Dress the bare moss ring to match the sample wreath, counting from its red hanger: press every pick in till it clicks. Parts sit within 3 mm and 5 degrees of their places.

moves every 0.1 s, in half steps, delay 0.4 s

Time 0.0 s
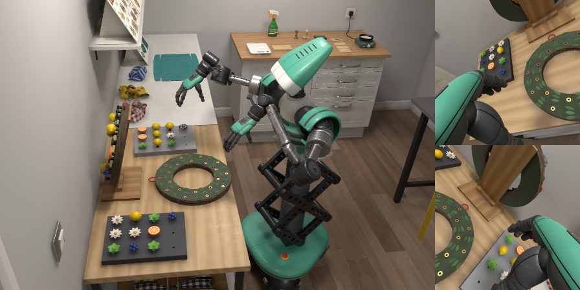C534 R472739698500600500408500461096t515488623i521606624m504606625r487607622l472604602e507739777 L526750626501600500592499539096t515512623i521394624m504394625r487393622l472396602e590754583

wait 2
Li501500500r500511501l500502501
Li502500500m501500500r500542494l502524507
Li502500500m502500500r502563467l506554496
Lr503551448l507561468
Lr502523457l505538455
Ll501511465
Ll500500486
Lr500500498l500499494
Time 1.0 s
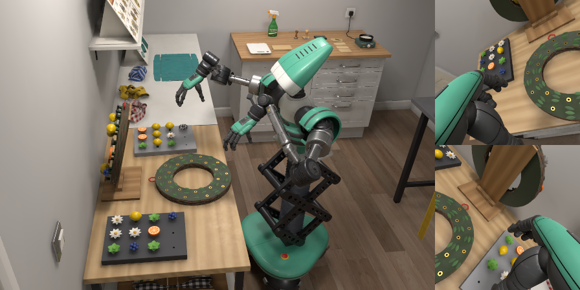C534 R472739698500600500408500461096t515488623i521606624m504606625r487607622l472604602e507739777 L526750626501600500592499539096t515512623i523395624m505394625r488450602l476438605e590754583

Lr500500498
Ri501500500r500489501l500498501 Lr500500498
Ri502500500m501500500r500458494l502476507 Lr500500498
Ri502500500m502500500r502437467l506446496
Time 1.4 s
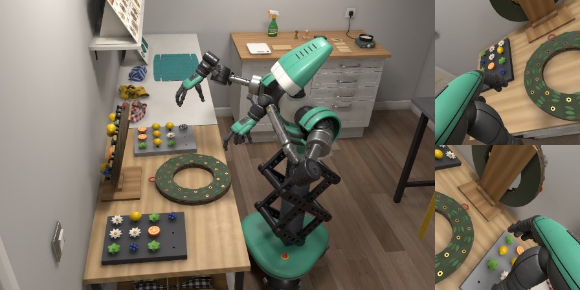C534 R472739698500600500408500461096t515488623i521606624m504606625r487607622l472604602e507739777 L526750626501600500592499539096t515512623i523394624m506394625r490461570l478462563e590754583

Rr503450448l507439468 Lr500500498
Rr502477457l505462455 Lr500499499
Rl501489465 Lr500499499
Rl500500486
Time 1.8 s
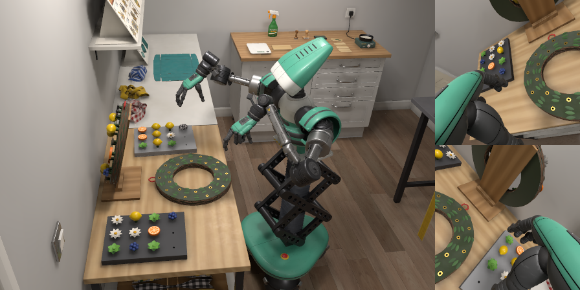C534 R472739698500600500408500461096t515488623i523605624m504606625r487577620l473589608e507739777 L526750626501600500592499539096t515512623i523394624m506394625r490461568l478461560e590754583

Rr500500498l501500497
R502494499r500500498l501500498 L500494500
R502482501r500500498e505482503 L502482501e504482501
R502466501r500500498l500500498e510464506 L502468501e509468504
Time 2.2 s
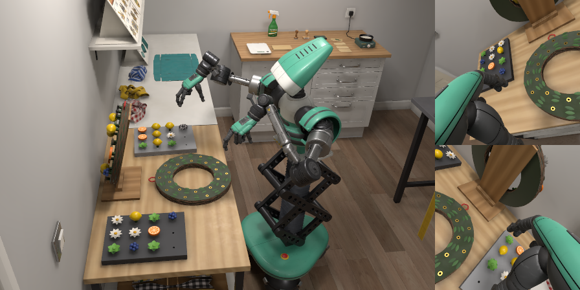C534 R472739698500600500408500461096t515488623i523606624m506606625r490539571l478538564e507739777 L526750626501600500592499539096t515512623i523394624m506394625r490460566l478461560e590754583

R503452503499500502500r500500498e514448507 L504454501499500502500e510458508
R504446501l500500499e513444503 L504448501e504458509
R502446501r500501499l500501499e510446499 L502446501e499458511
R500452500r500501499e510450497 L500452500e499460511
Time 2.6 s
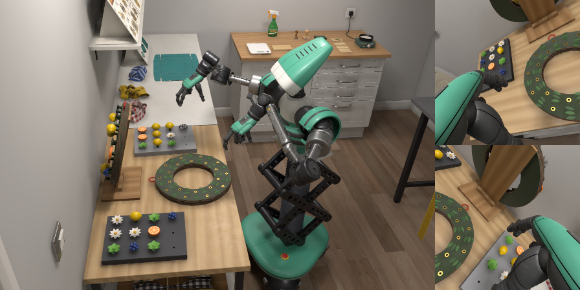C534 R472737698500600500408501460096t515488623i523606624m506606625r490539569l479538561e508735777 L526747626501600500592499539096t515512623i523394624m506394625r490460566l478461560e591750584

R498460499e509456502 L498460499e504462509
R499460498e509452502 L500458500e506460509
R500454500e511448501 L500454500e504456509
R501454502e509448502 L502454499e504458507
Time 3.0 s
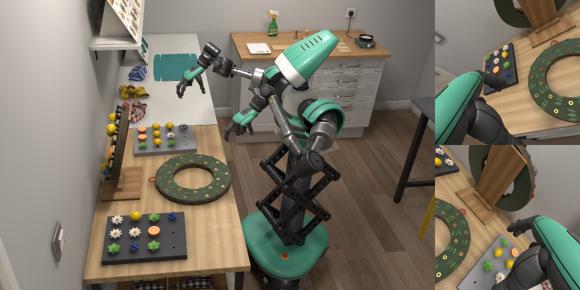C534 R473726698500600500408500460096t515488623i523606624m506606625r490540567l479539560e510724777 L527736627500600500592500539096t515512623i523394624m506394625r490460566l478461560e591742586

R500462500e509456502 L500462500e504464507
R500460500e506456500 L498460501e502464508
R498458499e506452500 L498458499e504460507
R498458499e506450500 L499456498e503458505
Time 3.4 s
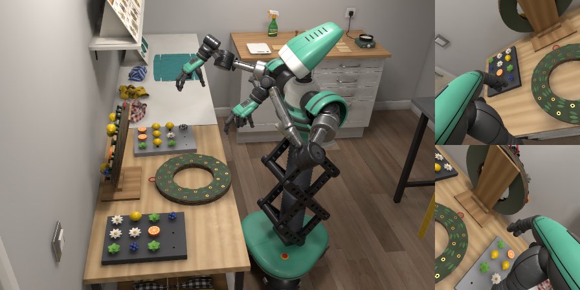C534 R473716698500600500408500460096t515488623i523606624m506606625r490540566l479539560e512714777 L526727626500600500592500539096t515512623i523394624m506394625r490460566l478461560e592733588

R500464500e506456500 L500462500e503464505
R500470500e505462503 L500472500501500498500e505468505
R498482501499500498500e505470505 L500484500e509476502
R498496501
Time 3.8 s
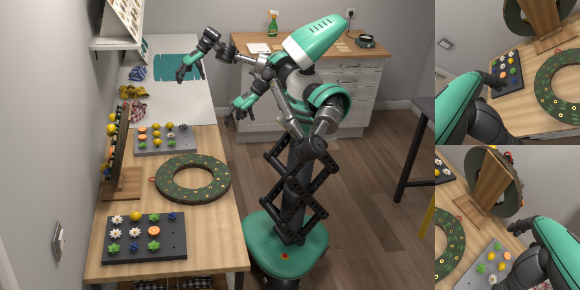C534 R473708698500600500408500461096t515488623i523606624m506606625r490540566l479539560e514705778 L526719626500600500592500539096t515512623i523394624m506394625r490460566l478461560e593725589

hold
hold
hold
L500496500
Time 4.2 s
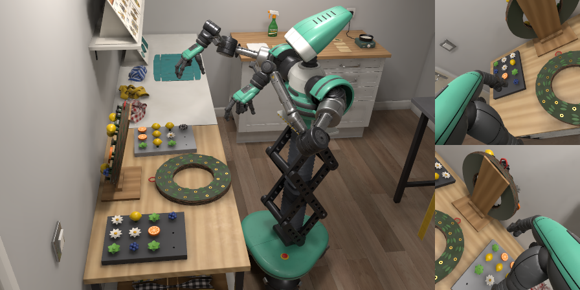C534 R473703698500600500408500461096t515488623i523606624m506606625r490540566l479539560e515699778 L526714626501600500592499539096t515512623i523394624m506394625r490460566l478461560e594720589

B500501498
B499503493
B498507485
B497511476
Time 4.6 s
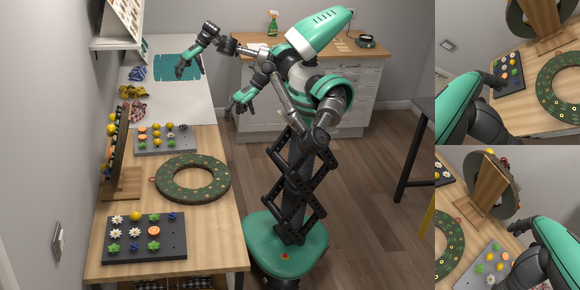C534 R472704698501600500408501461096t515488623i523606624m506606625r490540566l479539560e515699778 L526714626501600500592499539096t515512623i523394624m506394625r490460566l478461560e594721589

B496515467
B496519459
B495523451
B494527444
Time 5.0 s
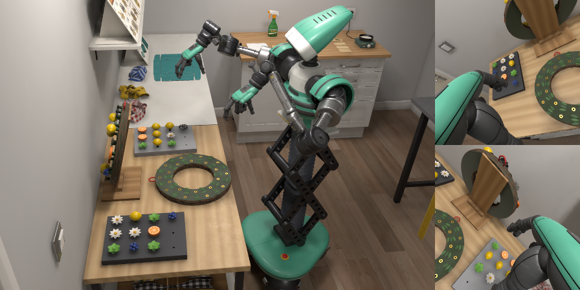C534 R473704701501600500407501463096t515488623i523606624m506606625r490540566l479539560e519699780 L524714628501600500593499536096t515512623i523394624m506394625r490460566l478461560e591720588

B493530437
B494533431
B493535426
B493537421
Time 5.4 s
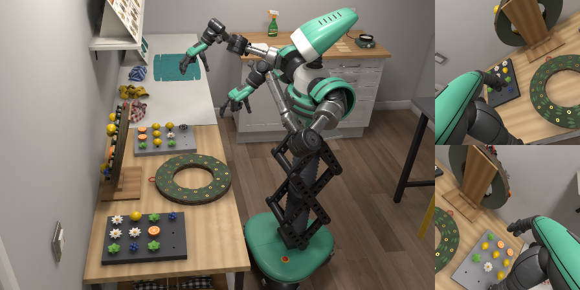C534 R478703711501600500403501475096t515488623i523606624m506606625r490540566l479539560e535699784 L520714631501600500597499525096t515512623i523394624m506394625r490460566l478461560e580720584

R499498498502500499500 B493538417
B493540415
B492541414
R499500498 B492541412
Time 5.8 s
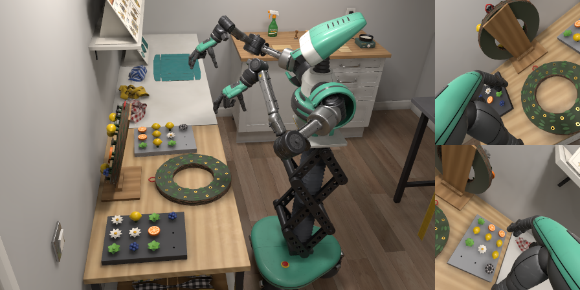C534 R490703725500600500400500495096t515488623i523606624m506606625r490540566l479539560e561699785 L515714639501600500600499505096t515512623i523394624m506394625r490460566l478461560e563720580

B492541412
B492541414
B492540416
B493538419
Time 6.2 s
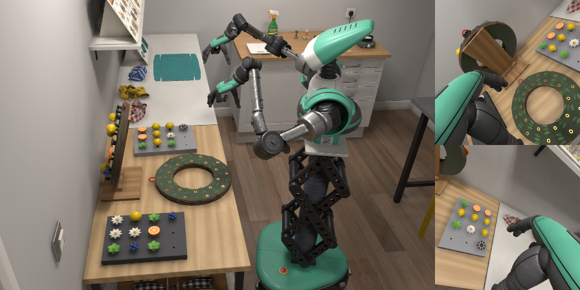C534 R506703739501600500402501519096t515488623i523606624m506606625r490540566l479539560e590699780 L510714649501600500598499481096t515512623i523394624m506394625r490460566l478461560e543720581

B493536422
B493534427
B494532433
B494529439
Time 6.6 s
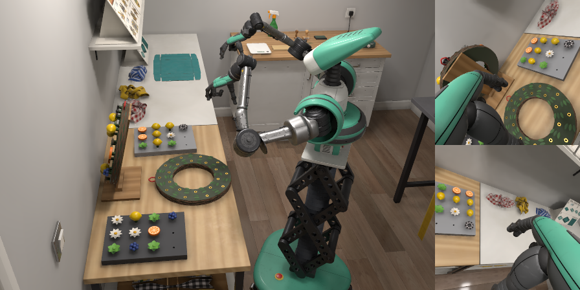C534 R526703748501600500409501542096t515488623i523606624m506606625r490540566l479539560e617699768 L508714661501600500590499457096t515512623i523394624m506394625r490460566l478461560e523720586

B494525446
B495522453
B496518461
B497514470
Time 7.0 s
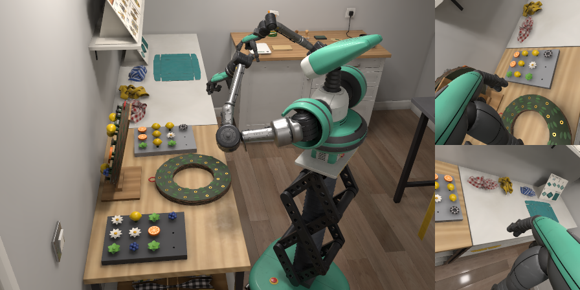C534 R544703752501600500420501560096t515488623i523606624m506606625r490540566l479539560e636699754 L508714670501600499580499440096t515512623i523394624m506394625r490460566l478461560e509720594

B497510479
B499506487
hold
hold
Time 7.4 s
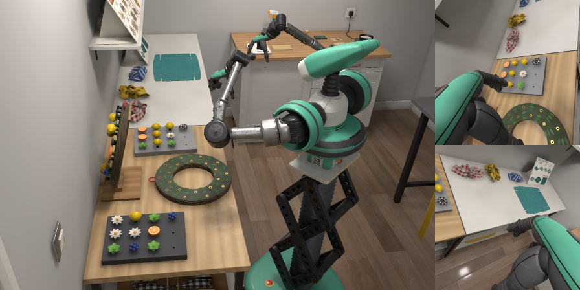C534 R555703753501600500428501570096t515488623i523606624m506606625r490540566l479539560e646699744 L509714676501600499571499430096t515512623i523394624m506394625r490460566l478461560e501720600

hold
hold
hold
R506518500488502501500t500502500i500495501m500498500 L484492496504494499500t500498500i500505501m500502500e496488486
